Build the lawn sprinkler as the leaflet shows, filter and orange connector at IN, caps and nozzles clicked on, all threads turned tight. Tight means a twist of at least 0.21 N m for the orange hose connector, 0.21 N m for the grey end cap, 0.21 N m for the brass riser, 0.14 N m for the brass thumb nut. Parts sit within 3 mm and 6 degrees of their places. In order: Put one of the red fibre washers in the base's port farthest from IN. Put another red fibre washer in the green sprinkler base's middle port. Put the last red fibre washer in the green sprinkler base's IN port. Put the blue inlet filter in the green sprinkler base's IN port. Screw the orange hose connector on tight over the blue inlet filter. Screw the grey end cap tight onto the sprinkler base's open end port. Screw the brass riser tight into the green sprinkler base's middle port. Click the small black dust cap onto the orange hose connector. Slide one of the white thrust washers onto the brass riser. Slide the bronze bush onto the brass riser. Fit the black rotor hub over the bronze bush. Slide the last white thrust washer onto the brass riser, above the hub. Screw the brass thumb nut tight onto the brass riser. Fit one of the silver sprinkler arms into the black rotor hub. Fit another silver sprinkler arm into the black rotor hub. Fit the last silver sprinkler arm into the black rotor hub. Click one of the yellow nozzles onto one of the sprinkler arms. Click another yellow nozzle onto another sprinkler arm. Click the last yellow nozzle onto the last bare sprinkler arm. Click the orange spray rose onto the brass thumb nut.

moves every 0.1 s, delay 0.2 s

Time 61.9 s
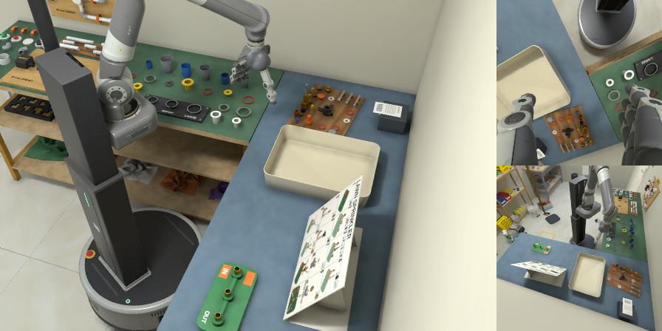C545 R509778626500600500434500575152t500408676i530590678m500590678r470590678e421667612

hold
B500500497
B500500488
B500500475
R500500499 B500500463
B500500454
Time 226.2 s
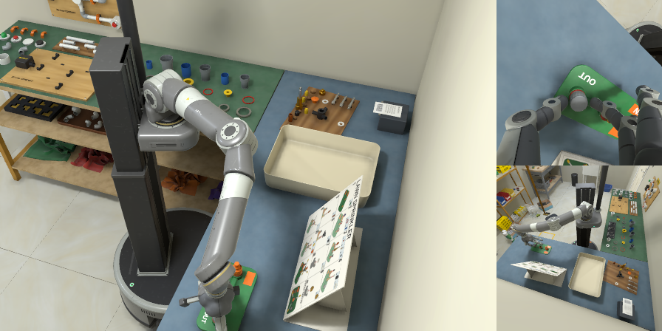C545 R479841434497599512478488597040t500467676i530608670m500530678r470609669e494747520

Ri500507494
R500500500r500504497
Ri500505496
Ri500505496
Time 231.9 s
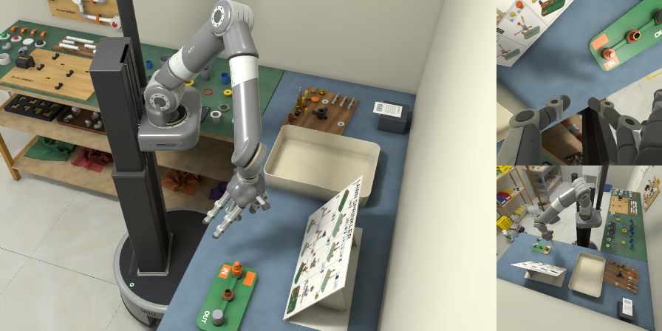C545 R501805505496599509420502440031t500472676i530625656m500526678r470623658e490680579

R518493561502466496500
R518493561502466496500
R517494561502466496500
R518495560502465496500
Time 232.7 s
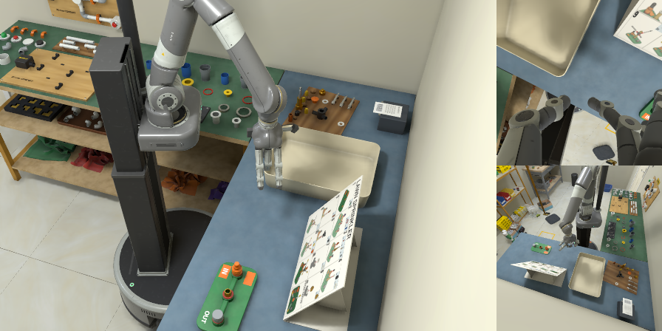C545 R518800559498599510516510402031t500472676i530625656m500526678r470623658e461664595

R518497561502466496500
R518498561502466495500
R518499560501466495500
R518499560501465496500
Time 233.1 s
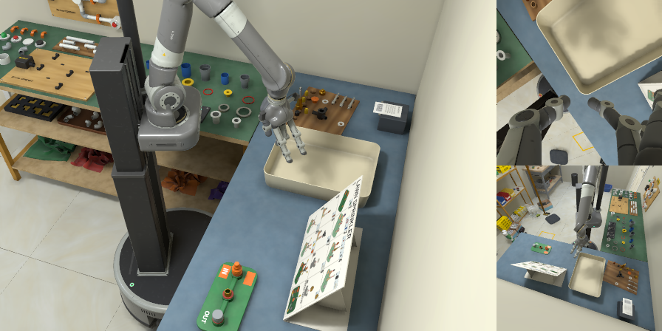C545 R526798585498599510565509424031t500472676i530625656m500526678r470623658e457663598

R518500560502466496500
R519501560502466495500
R518502560501466495500
R518502561501466495500e515509522
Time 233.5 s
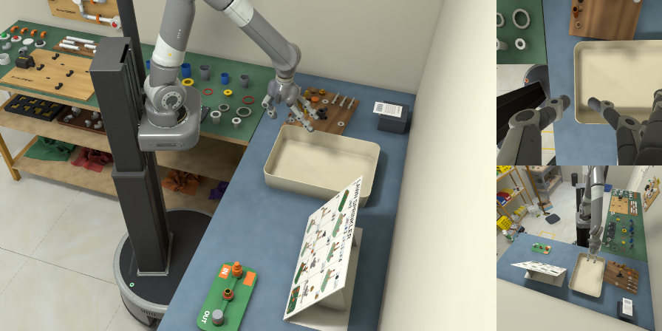C545 R534798612499599510595504468031t500472676i530625656m500526678r470623658e460665604

R519503561501466495500
R519504561501466495500
R519506560501466495500
R519507559501466495500
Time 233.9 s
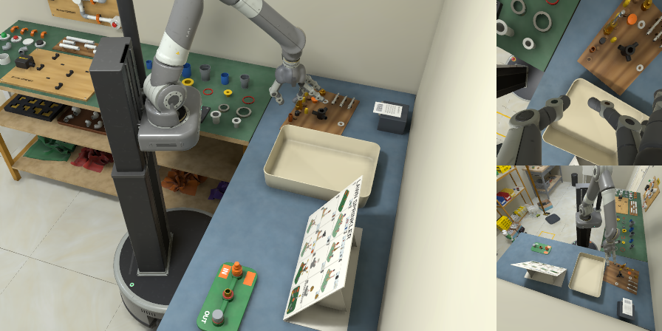C545 R543799639500599511598497521031t500472676i530625656m500526678r470623658e467669614

R519510559500466495500
R518513558500465495500
R517518556501466495500
R517524552501467495500
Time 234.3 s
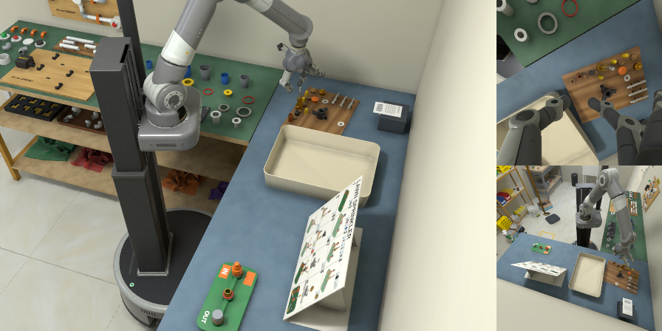C545 R551802666501599511573492568031t500472676i530625656m500526678r470623658e477676623

R514526540500473496500
R508523522500482497500
R503515508501490497500
hold
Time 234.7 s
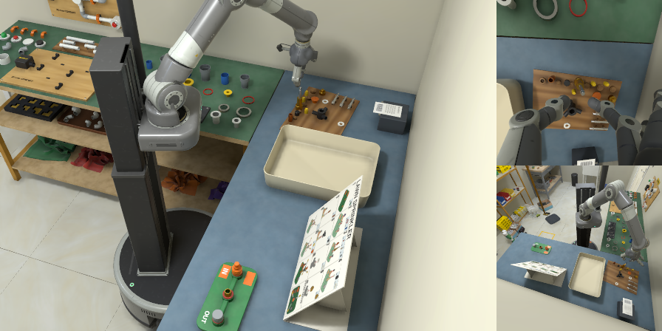C545 R558811688501599511531489594031t500472676i530625656m500526678r470623658e489689633

R501501498
hold
hold
hold
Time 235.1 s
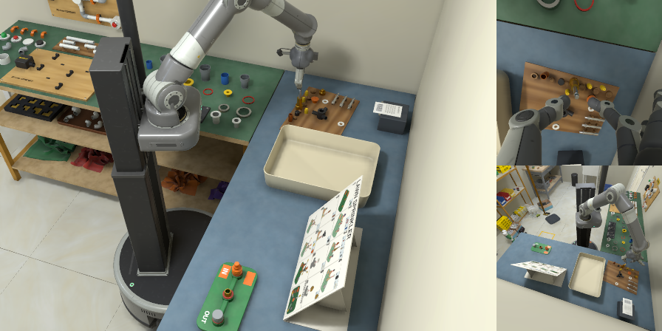C545 R559815691503599511522488597031t500472676i530625656m500526678r470623658e491691634

hold
R500500499
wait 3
R501503499
R502508499
R502516499
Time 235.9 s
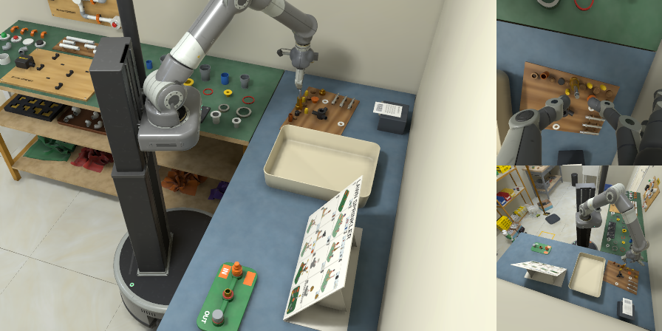C545 R559815690503599512523488597031t500472676i530625656m500526678r470623658e491691634

R502524500e507512507
R501528500e508514509
R500529500
R499529500
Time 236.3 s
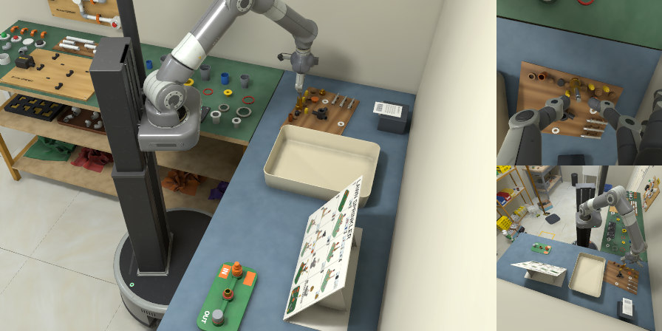C545 R559822690503599512523488597031t500472676i530625656m500526678r470623658e493694636

R500527499
R500520499
R500512500
R500505500
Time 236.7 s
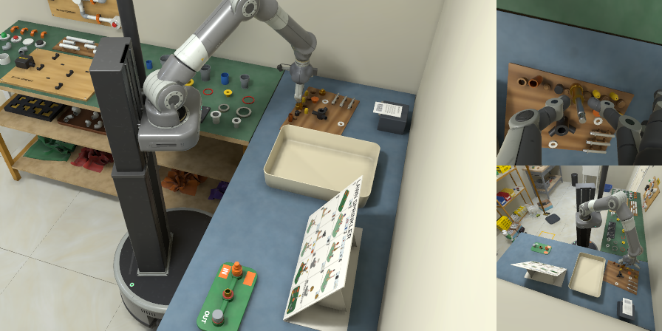C545 R559835690503599511523488597031t500472676i530625656m500526678r470623658e498701639

hold
hold
Rt500505500m500496500
Rm500495500
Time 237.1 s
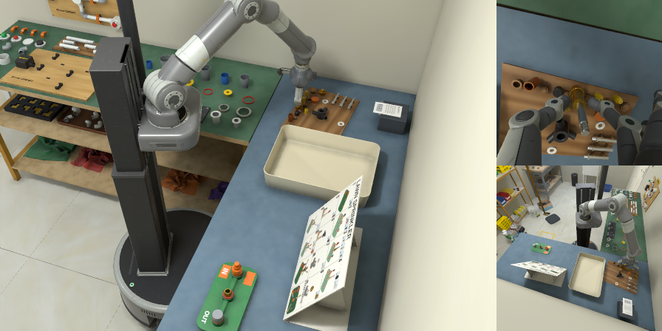C545 R560838690503599512523488597031t500472676i530625656m500526678r470623658e499702639

Rt500506500m500495500
Rt500505500m500495500
Rt500505500m500495500
Rt500501500m500499500
Rt500507497i500497503m500489496r500499500
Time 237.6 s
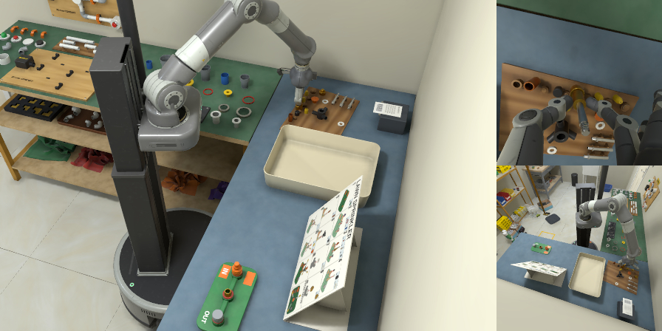C545 R559838690503599512523488597020t500477676i530625656m500521678r470623658e499702639

Rt500514494i500493506m500479491r500496503
Rt500519491i500493506m500471486r500493506
R500496500t500518492i500492506r500493505
R500490500t500519492i500492506m500472487r500494504
R500483500t500518493i500492506r500495504
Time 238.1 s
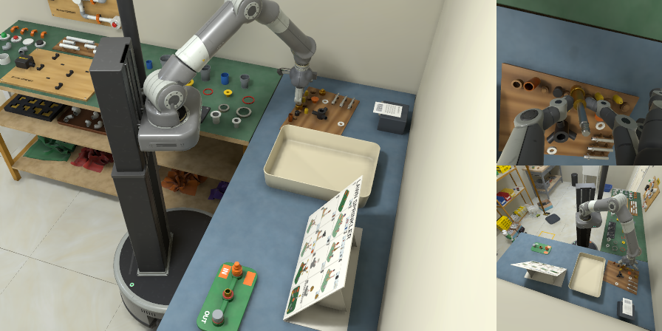C545 R559838690503599512523488597017t500479675i530620661m500519678r470616664e499702639

R500480499i500492505r500492505
R500486500i500492505r500492505
R500495500i500492505r500495503
R500499500i500492505r500496502
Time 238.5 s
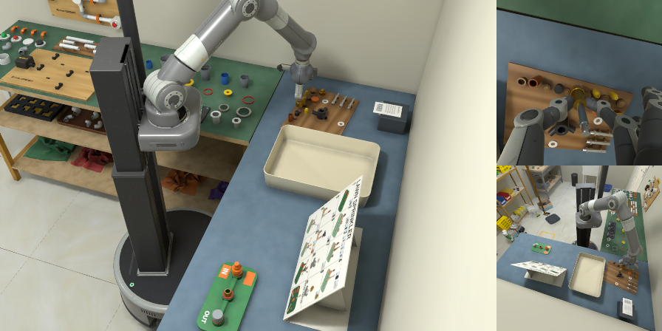C545 R560832690503599512523488597016t500479675i530611668m500519677r470610669e497699638

Ri500492505r500496502
R500497499
R501491496i500496502r500496502
R504484490
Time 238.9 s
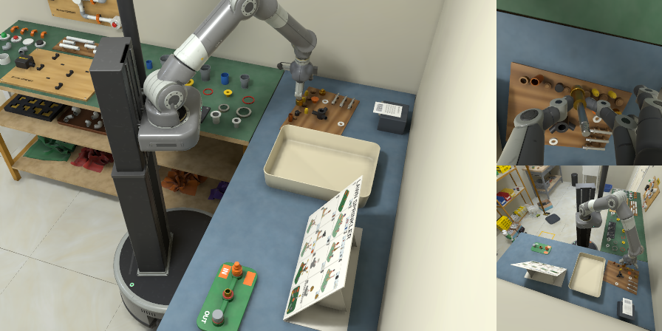C545 R559831690503599512523488597016t500479675i530602673m500519677r470602673e496699638

R510477474
R515474457i500499500r500498501
R516475446
R515479442i500498501r500498501
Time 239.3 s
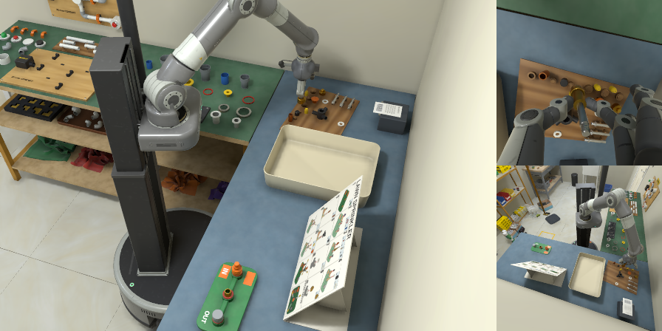C545 R562825685503599512522488597016t500479675i530598675m500519677r470599675e495694633

R513483440
R511486439e497488472
R509488438e496489474
R507489438
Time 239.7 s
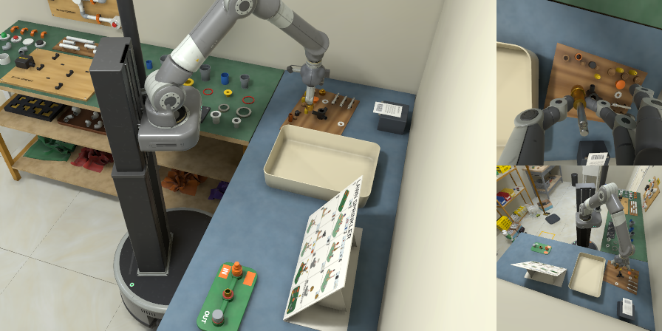C545 R568816659503599512522488597016t500480675i530596676m500519678r470597676e494687618

R505490438
R502491437500501501500
R500492437
R499492437
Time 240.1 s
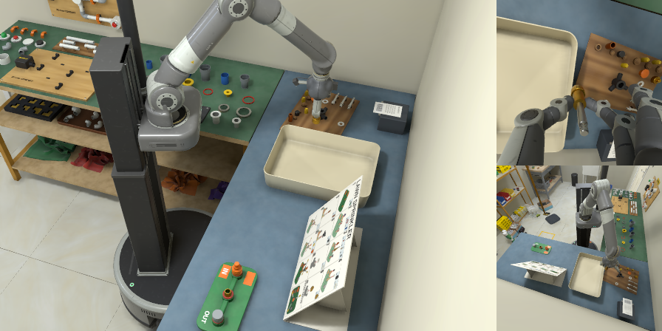C545 R571811632503599512522488597016t500480675i530595676m500519678r470597676e492682606

R497493438
R494494438
R492495437499500500500
R490495438
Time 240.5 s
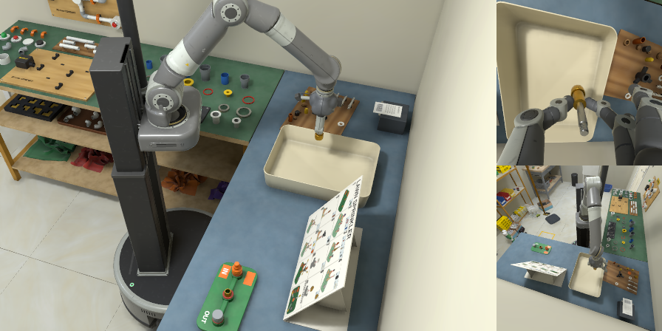C545 R570808604503599512523487596016t500480675i530595676m500519678r470597676e490679593

R488496438e494497481
R486497438
R484497439
R482497439
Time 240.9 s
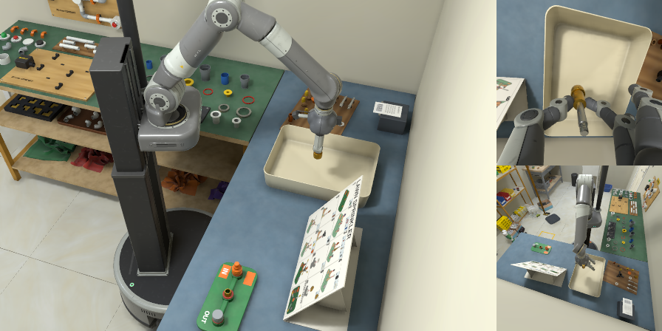C545 R565806576503599512523488597016t500480675i530595676m500519678r470597676e486677583

R480498440499501500500
R478499441
R476500442
R475500442
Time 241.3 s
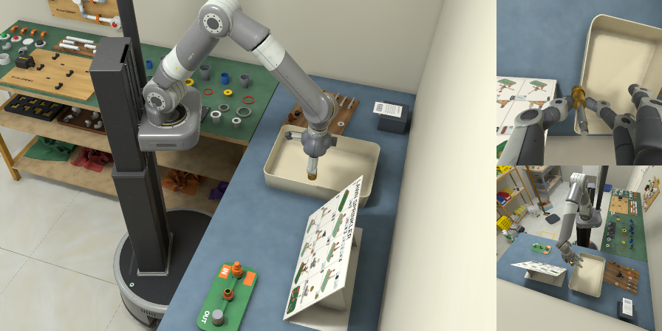C545 R557805549503599512523488596016t500480675i530595676m500519678r470597676e483677573

R473500443
R471501444
R468502445
R467503446
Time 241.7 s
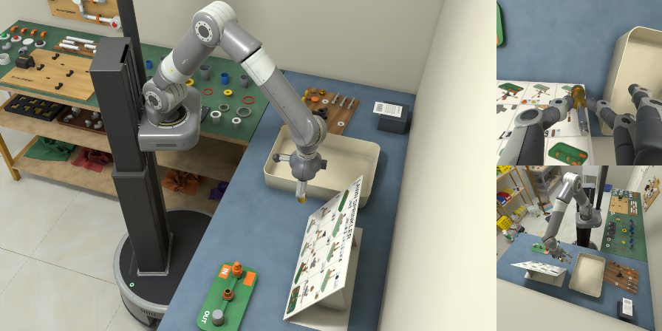C545 R546805524503599511524488596016t500480675i530595676m500519678r470597676e479678563

R466504448
R465504449e494509478
R463505449
R461506451
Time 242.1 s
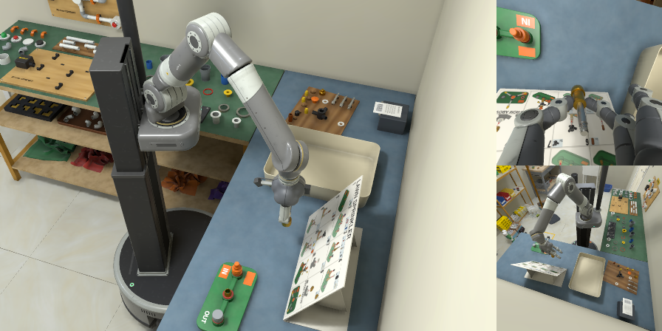C545 R531807500503599512524488596016t500480675i530595676m500519678r470597676e475681552

R459508452499501500500
R458509454
R457511456
R457514457
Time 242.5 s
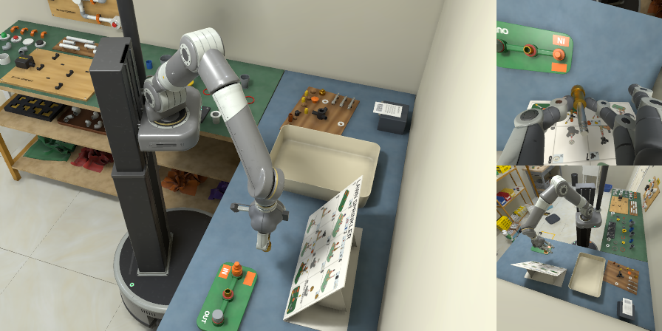C545 R514810478503599511524488596016t500480675i530595676m500519678r470597676e471686541

R457519461e477519468
R461523467e467519467
R473521478e472516474
R487516490e483510484
